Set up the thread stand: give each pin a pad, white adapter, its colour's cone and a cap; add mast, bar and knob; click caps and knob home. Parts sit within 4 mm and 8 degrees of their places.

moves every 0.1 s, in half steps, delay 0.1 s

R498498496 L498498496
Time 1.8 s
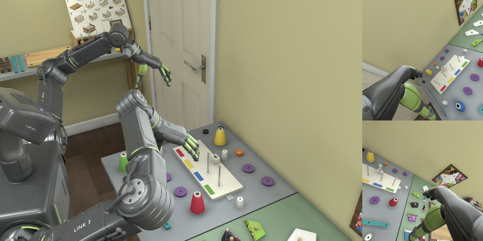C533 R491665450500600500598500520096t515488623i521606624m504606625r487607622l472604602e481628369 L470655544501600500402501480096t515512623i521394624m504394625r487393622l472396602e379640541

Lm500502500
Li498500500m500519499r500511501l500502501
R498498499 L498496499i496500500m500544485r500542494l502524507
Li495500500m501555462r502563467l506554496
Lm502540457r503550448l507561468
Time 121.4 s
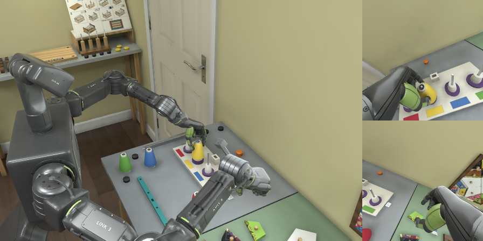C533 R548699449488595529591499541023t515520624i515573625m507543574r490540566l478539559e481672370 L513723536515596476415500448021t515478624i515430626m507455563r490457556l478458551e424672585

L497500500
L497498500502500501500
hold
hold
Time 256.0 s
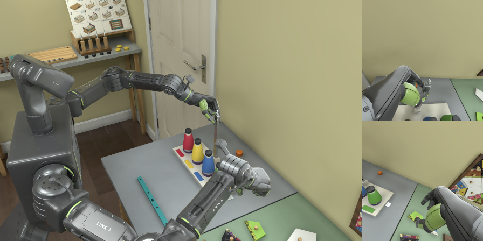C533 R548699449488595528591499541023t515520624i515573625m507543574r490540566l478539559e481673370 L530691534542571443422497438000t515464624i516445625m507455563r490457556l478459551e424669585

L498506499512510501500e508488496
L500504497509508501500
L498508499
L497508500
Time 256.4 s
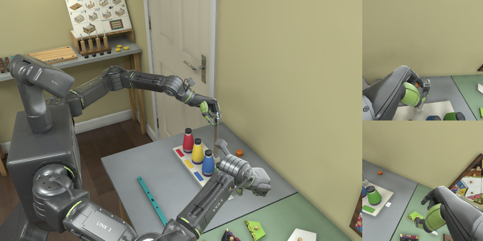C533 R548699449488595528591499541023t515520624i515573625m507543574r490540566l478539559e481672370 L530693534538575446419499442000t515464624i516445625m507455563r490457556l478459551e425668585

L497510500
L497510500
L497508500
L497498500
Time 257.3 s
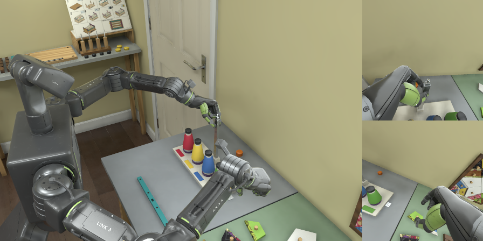C533 R548699449488595528591499541023t515520624i515573625m507543574r490540566l478539559e481672370 L530695534539575446419499442000t516464624i516445625m507455563r490457556l478459551e425669585

Lt502489497i501510497
Lt501496499i501504499
Lt500501500i500499500
Lt500503500i500497500
Lt500505500i499495500
Lt500516500i499482499m500501504r500501502l501502502
Li499482499r500502506l501502505
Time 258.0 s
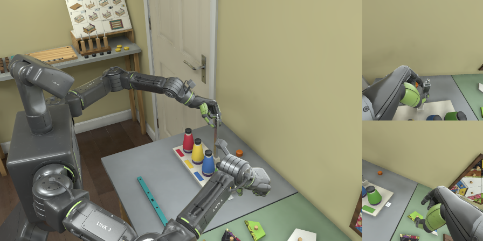C533 R548699449488595529591499541023t515520624i515573625m507543574r490540566l478539559e481672370 L530695534538575446419499441004t515468624i516442626m507455563r490457556l478459551e425669585

Lt500510500i500488500m500502505r500502504l500501504
Li500496500m500500506r500503504l500501503
Lm500500506r500502504l500500502
Lm500499505
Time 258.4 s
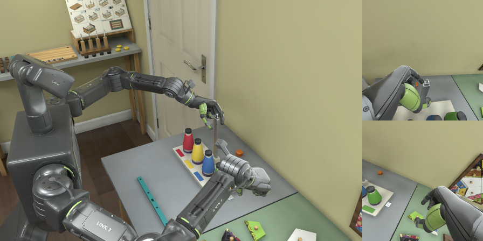C533 R548699449488595529591499541023t515520624i515573625m507543574r490540566l478539559e481672370 L530695534538575446419499441025t515482624i515425625m507457569r490459561l478461555e425669585

Ll501500502
L497496500r500500502
L495492507r500499502l500500502
L491488513l500500502
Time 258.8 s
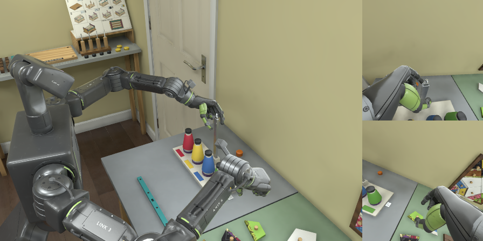C533 R548699449488595529591499541023t515520624i515573625m507543574r490540566l478539559e481672370 L530695534538575446419499441026t515482624i515425625m507456574r490461564l479461558e425669585

L487482522
L484478530
L498488545504500501500
L518506554507498505500
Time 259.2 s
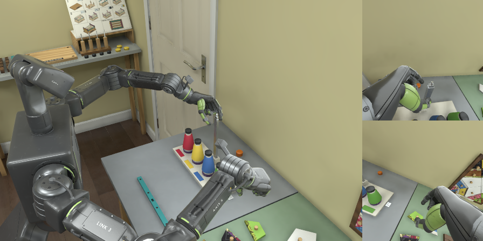C533 R548699449488595529591499541023t515520624i515573625m507543574r490540566l478539559e481672370 L528692538539575446419499441026t515482624i515425625m507456574r490460566l478461560e421668587

L534532563508498506500
L541558563510498507500
L549574552510496507500e536518477
L558576532511496505500e550518464
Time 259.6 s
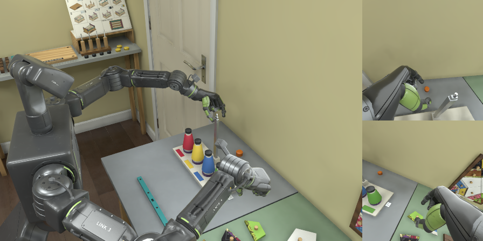C533 R548699449488595528591499541023t515520624i515573625m507543574r490540566l478539559e481673370 L536701553535580452420499440026t515482624i515425625m507456574r490460566l479461560e426670584

L567574506511496505500
L572574485511496505500
L567578474511496505500
L557580474513496506500
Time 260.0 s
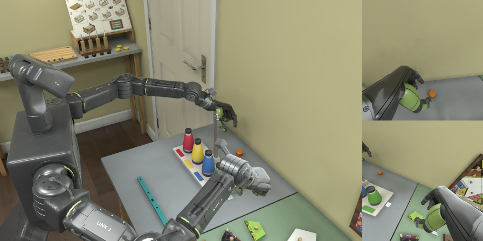C533 R548699449488595528591499541023t515520624i515573625m507543574r490540566l478539559e481672370 L549716555533584457421500439026t515482624i515425625m507456574r490460566l479461560e437674575

L539572483508496506500
L520560489507498505500
L506544495504498501500
L501528498503498500500
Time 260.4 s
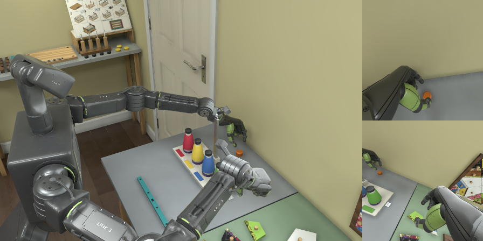C533 R548699449488595529591499541023t515520624i515573625m507543574r490540566l478539559e481672370 L558733551529589464422500438026t515482624i515425625m507456574r490460566l479461560e448682560

L497512500
hold
L497498500
hold
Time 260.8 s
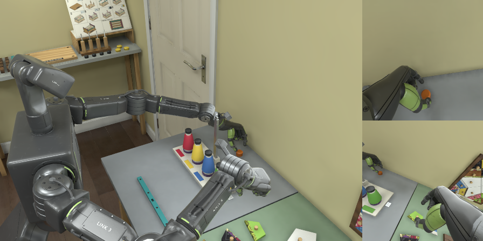C533 R548699449488595529591499541023t515520624i515573625m507543574r490540566l478539559e481672370 L558736551529589465422500437026t515482624i515425625m507456574r490460566l479461560e448683559

hold
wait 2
L496500499
L494502498
L492506497
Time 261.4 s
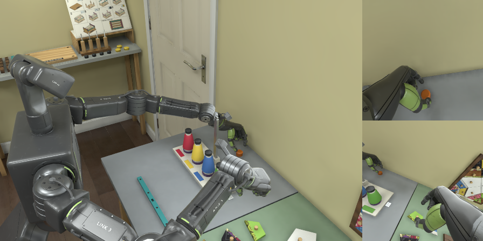C533 R548699449488595529591499541023t515520624i515573625m507543574r490540566l478539559e481672370 L558737550529589465423500437026t515482624i515425625m507456574r490460566l479461560e448683559

L492508497
L494508498
L496506499
L496506499
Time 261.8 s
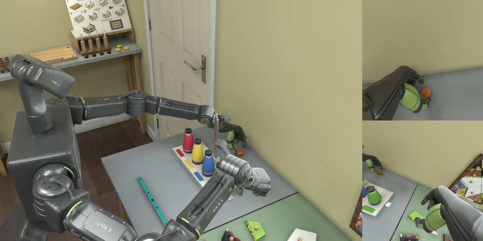C533 R548699449488595529591499541023t515520624i515573625m507543574r490540566l478539559e481672370 L557739550529589465423500437026t515482624i515425625m507456574r490460566l479461560e448684560

L497508500
L497508500
L497506500e505496493
L497506500e505496493
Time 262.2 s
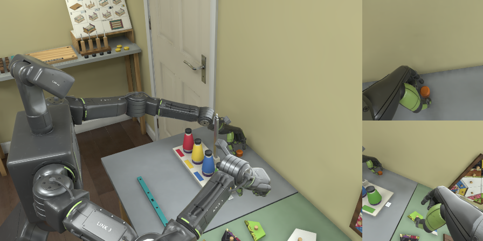C533 R548699449488595529591499541023t515520624i515573625m507543574r490540566l478539559e481672370 L557741550529589465422500437026t515482624i515425625m507456574r490460566l479461560e448685559

L497506500e503504492
L496508499
L497506500
L497506500
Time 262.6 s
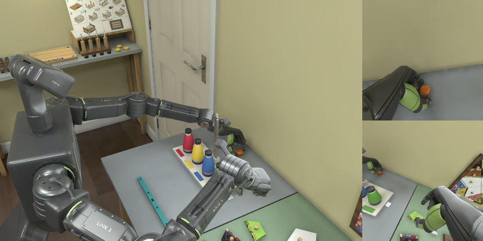C533 R548699449488595529591499541023t515520624i515573625m507543574r490540566l478539559e481672370 L557743550529589465423500437026t515482624i515425625m507456574r490460566l479461560e448685558

L496508499
L496508499
L497498500
Lt499500501
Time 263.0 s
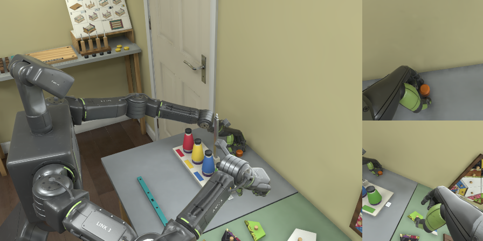C533 R547699449488595529591499541023t515520624i515573625m507543574r490540566l478539559e481672370 L557744550529589465422500437026t516482624i515425625m507456574r490460566l479461560e448686558

hold
L496498499
hold
hold
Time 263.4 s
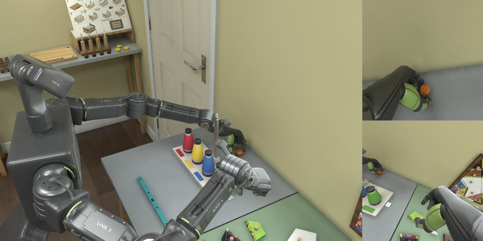C533 R548699449488595529591499541023t515520624i515573625m507543574r490540566l478539559e481672370 L557744550529589465422500437026t515481625i515425625m507456574r490460566l479461560e448686558

Lt500491499i500507500
Lt500487499i500511500
Li500511500
L497498500t499499500i500501500
Lt500497499i501504499m500500498r500500498l500500499
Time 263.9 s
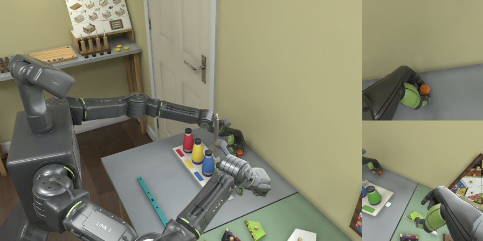C533 R548699449488595529591499541023t515520624i515573625m507543574r490540566l478539559e481672370 L557744550529589465422500437014t516473625i515432626m507456574r490460566l479461560e448686558

Lt500495498i501505498m500500497r500500497l501500497
L497494500t500493498i501508498m500500497r500500497
L497480500i500507499m500500497r500500497l501499497
L491460506t500495499i500504499m500500497r500500497
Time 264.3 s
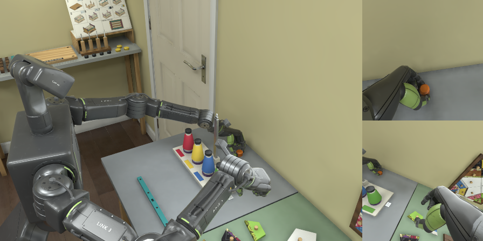C533 R548699449488595529591499541023t515520624i515573625m507543574r490540566l478539559e481672370 L557744550529589465423500437014t516473624i516433625m507456572r490460563l479461557e448686558

L475446524500502500500t500496500m500500497l500499498
L459440547500504500500r500499498
L446442562
L437446571500504500500t501495499
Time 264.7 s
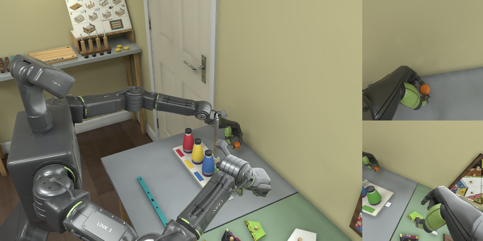C533 R548699449488595529591499541023t515520624i515573625m507543574r490540566l478539559e481672370 L553734555529589465422501438014t515474625i515433625m507456568r490460561l479460555e443681567

L433450573499506502500t501494499e438472564
L433452573t501493498i501505499m500500499
L433452570500504500500i501506499r500499499l500500499
L430450568500504500500m500500498
